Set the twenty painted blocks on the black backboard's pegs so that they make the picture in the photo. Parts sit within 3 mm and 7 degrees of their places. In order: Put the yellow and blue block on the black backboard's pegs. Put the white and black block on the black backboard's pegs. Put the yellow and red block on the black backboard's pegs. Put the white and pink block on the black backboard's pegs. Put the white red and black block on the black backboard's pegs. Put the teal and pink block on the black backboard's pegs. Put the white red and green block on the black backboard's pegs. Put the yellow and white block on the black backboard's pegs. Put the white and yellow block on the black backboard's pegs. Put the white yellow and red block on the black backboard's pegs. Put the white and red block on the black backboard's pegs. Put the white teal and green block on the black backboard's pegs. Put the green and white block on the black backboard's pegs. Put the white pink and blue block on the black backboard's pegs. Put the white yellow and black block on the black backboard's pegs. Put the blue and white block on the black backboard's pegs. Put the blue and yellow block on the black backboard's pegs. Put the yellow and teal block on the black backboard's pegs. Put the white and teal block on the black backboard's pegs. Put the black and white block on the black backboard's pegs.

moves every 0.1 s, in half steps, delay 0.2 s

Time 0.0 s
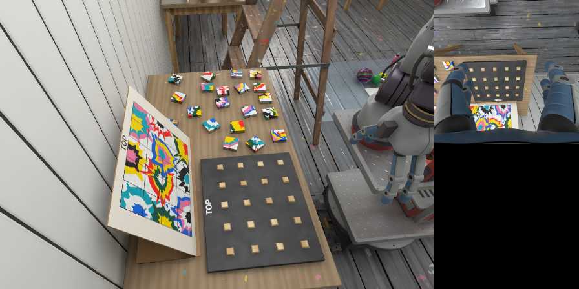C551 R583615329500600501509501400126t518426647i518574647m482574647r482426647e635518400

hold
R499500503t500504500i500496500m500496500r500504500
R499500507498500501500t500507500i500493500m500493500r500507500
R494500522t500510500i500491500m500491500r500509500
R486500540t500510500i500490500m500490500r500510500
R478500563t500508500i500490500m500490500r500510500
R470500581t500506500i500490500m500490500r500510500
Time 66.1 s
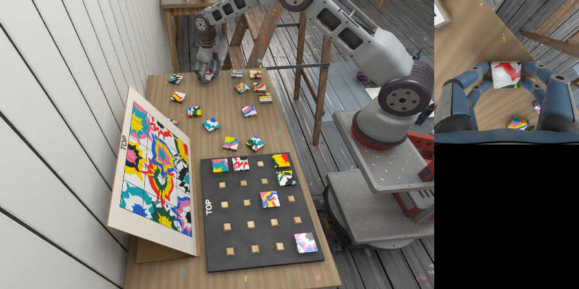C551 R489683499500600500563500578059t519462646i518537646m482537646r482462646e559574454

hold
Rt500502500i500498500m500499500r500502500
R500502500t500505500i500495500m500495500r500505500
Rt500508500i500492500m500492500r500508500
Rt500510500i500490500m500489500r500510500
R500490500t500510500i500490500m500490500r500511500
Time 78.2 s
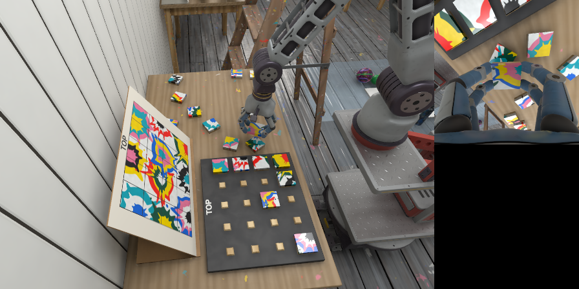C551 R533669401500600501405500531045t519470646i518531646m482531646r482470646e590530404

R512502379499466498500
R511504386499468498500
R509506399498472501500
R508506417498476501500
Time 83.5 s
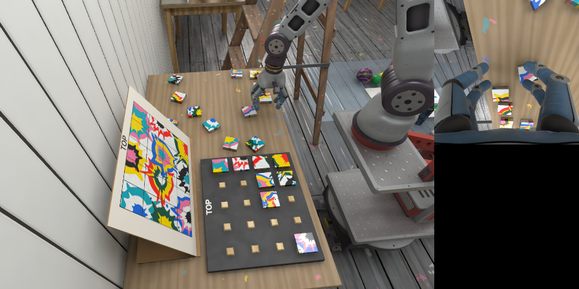C551 R546669439500600499400500493059t518462646i518538647m482538646r482462647e597528420

R506508564
R504504542
R502502521
hold
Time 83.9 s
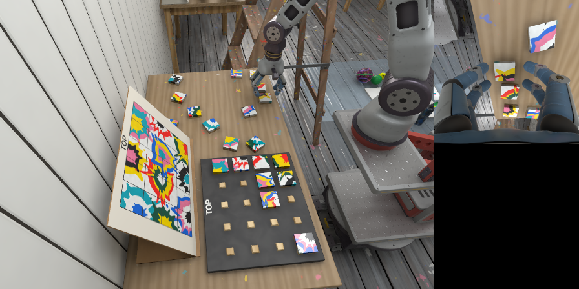C551 R548670459500600499400500493059t518462646i518538647m482538646r482462647e596530430

hold
hold
hold
hold
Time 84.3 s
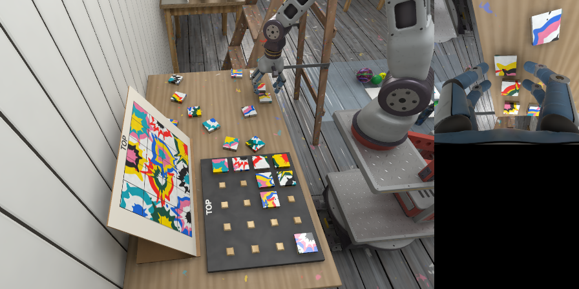C551 R549671461500600500400500493059t518462646i518538647m482538646r482462647e596531431

hold
R500514500
R502530499499502498500
R502542499
R502544499500502500500
R502540499
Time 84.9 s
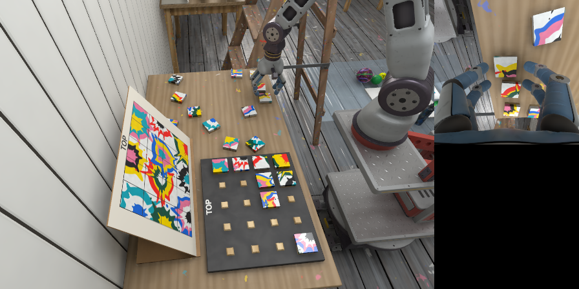C551 R549674461500600500400500494059t518462646i518538647m482538646r482462647e594532432

R502532499
R500520500
R500510500
hold
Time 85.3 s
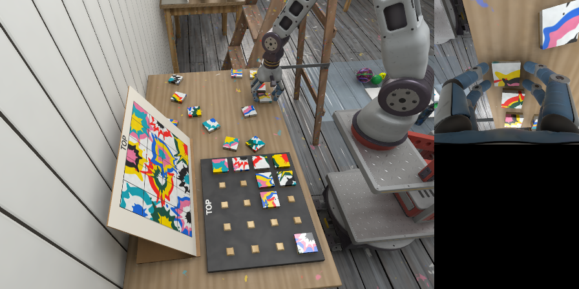C551 R549682461500600500400500495059t518462646i518538647m482538646r482462647e589536436

hold
R500502500t500503500i500496500m500497500r500504500
Rt500507500i500493500m500493500r500507500
R500504500t500510500i500490500m500490500r500510500
R500500500t500511500i500489500m500489500r500511500
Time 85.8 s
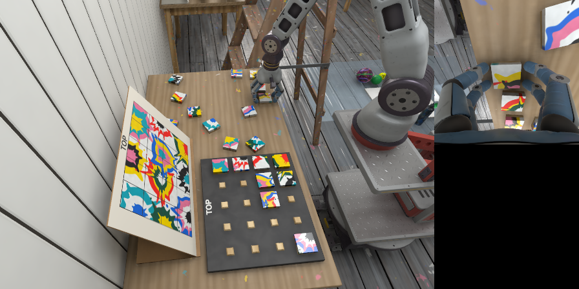C551 R549683461500600500400500495058t518463646i518537647m482537647r482463647e588537436

R500490500t500501500i500497500m500498500r500502500
R500476500t500504499i500492498m500493498r500507498
R500462494t500508497i500485495m500486496r500513496
R497454486t500510497i500485496m500485496r500515496
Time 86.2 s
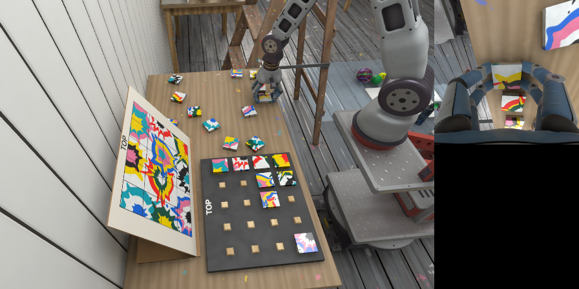C551 R549683461500600500400500495046t518469647i518532648m482532647r482469647e588536436

R490456465
R482460443m500487497
R473470412
R465478391
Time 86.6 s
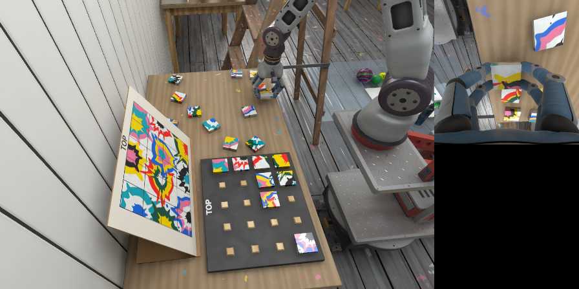C551 R548674458500600500400500495045t518469646i518530646m482530646r482469647e593532431

R462488377498498501500
R462494371
R460498367
R460500367
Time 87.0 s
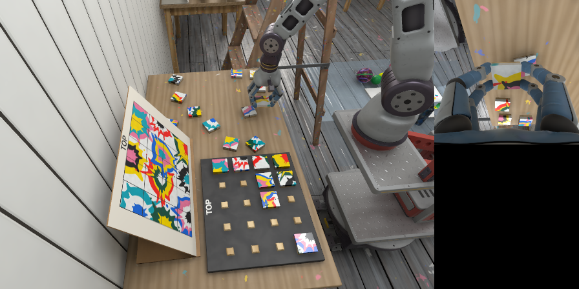C551 R542669437500600501400500494045t518469646i518530646m482530646r482469647e594529419

R460500367497498499500
R460502367
R460502367
R458500368
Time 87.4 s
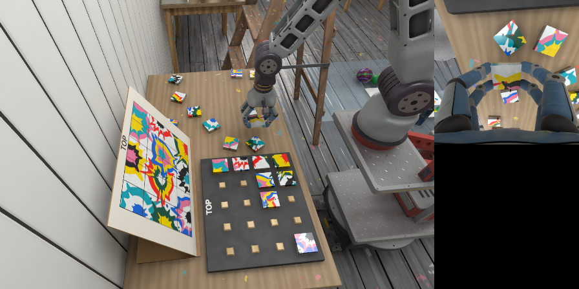C551 R534669411500600501400500494045t518469646i518530646m482530646r482469647e590530407

R458500368498498501500
R458500368
R460502367
R460500367
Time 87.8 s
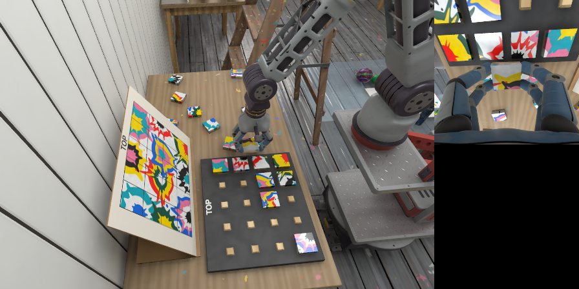C551 R525669384501600501400501493045t518469646i518530646m482530646r482469647e585533394

R458500368498498501500
R458500368
R460502372
R464504377
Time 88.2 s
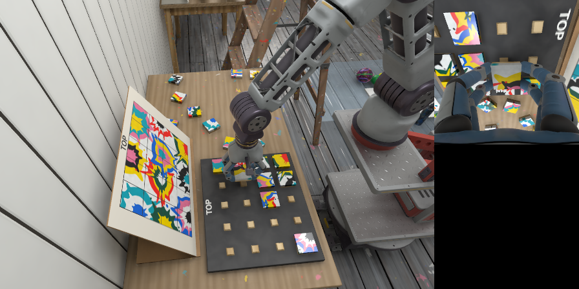C551 R517669357500600501400500492045t518469646i518530646m482530646r482469647e579539381

R469504394498498501500
R473506412
R480504439
R489504461
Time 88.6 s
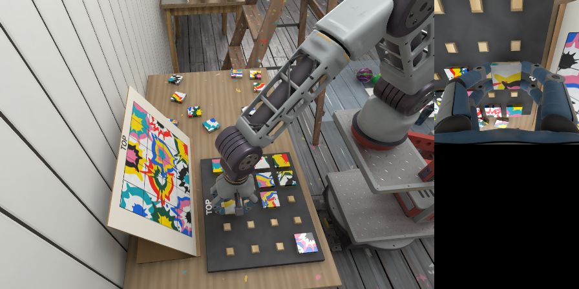C551 R509670332500600501400500491045t518469646i518530646m482530646r482469647e574548368

R493500483
R497500493
hold
hold
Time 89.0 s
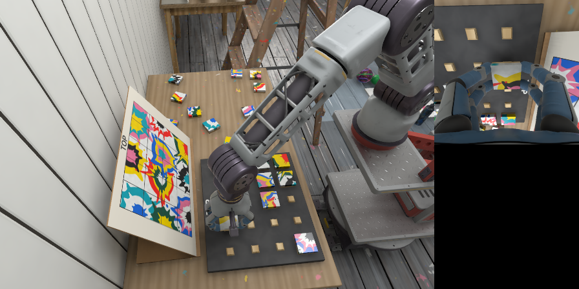C551 R506670323500600501400500491045t518469646i518530646m482530646r482469647e572552363

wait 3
R500510500
R498520501
R497530499
R497532499
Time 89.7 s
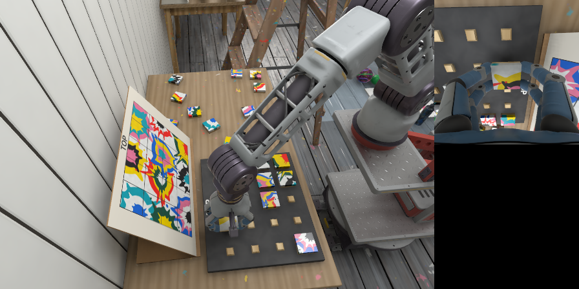C551 R506671322500600500400500491045t518469646i518530646m482530646r482469647e572552363

R500530500
R500522500
R500514500
R500512500
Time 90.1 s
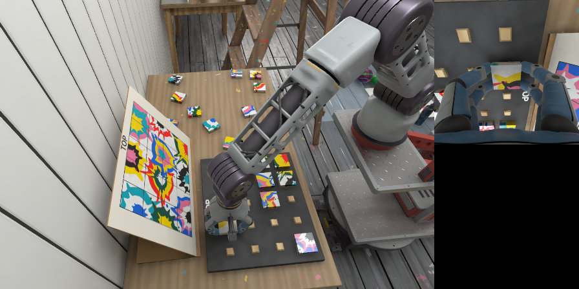C551 R506677322500600500400500491045t518469646i518530646m482530646r482469647e569555362

R500508500
R500506500
R500502500
hold
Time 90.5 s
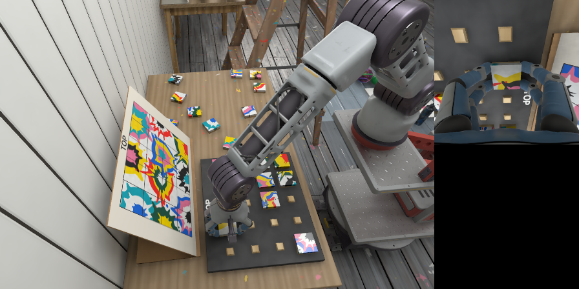C551 R506680322500600500400500491045t518469646i518530646m482530646r482469647e569556361

hold
R500504500t500505499i500493499m500493499r500507499
Rt500499500i500499500m500499500r500501500
Ri500501500m500501500r500499500
R500502500
Rt500499500i500501500m500501500r500499500
R500498500i500501500m500501500r500498500
R500486500t500495500i500505500m500505500r500494500
R501474502t500495500i500506500m500505500r500493500
R500468504500498500500r500496500
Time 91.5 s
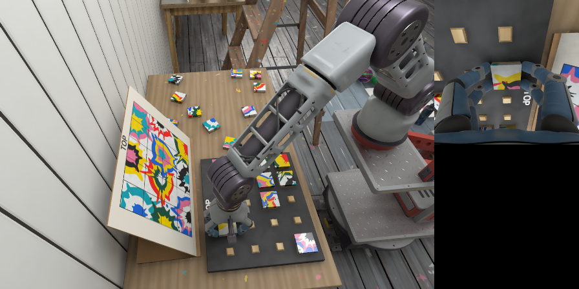C551 R506680322500600500400500490050t518467646i518533647m482533646r482467646e568556361

R497470514500496500500
R492470533500492500500i500501500
R488474556500488500500m500501500
R481480583500482500500
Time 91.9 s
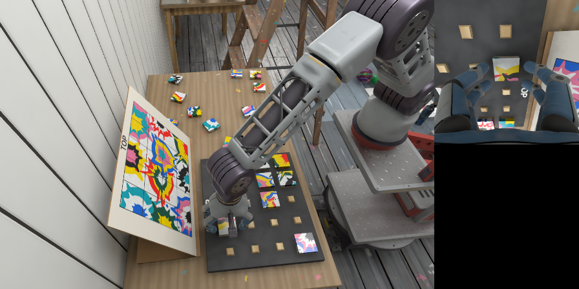C551 R505673324500600500401500488060t518462646i518538647m482537646r482462646e570553363

R477486604500478500500
R474492618500476500500
R472496623502474499500
R468498625502472499500
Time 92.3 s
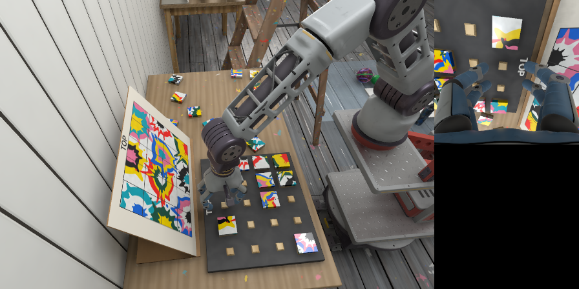C551 R502670342500600500403500476060t518462646i518538647m482538646r482462646e571549372

R465500624502472499500
R465498624501472502500
R463500624501472502500
R463500622501472502500
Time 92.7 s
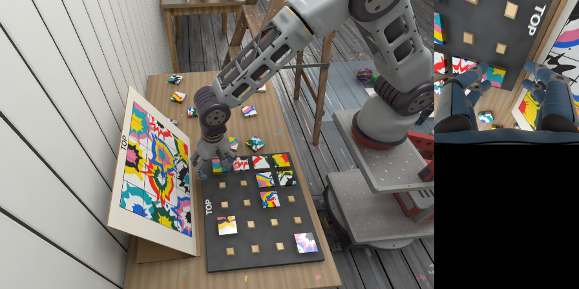C551 R495669367501600500410500457060t518462646i518538647m482538646r482462646e568547385

R460502621502474499500
R460500621502474499500
R456500623502472499500
R456498621503472501500
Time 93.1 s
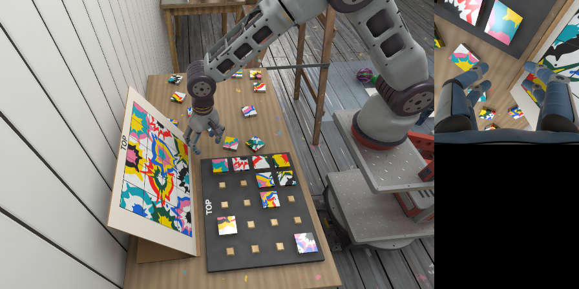C551 R488669393500600499420500441060t518462646i518538647m482538646r482462646e564548397

R456500621503472501500
R453500620501474502500
R453502620500474500500
R450500619500472500500
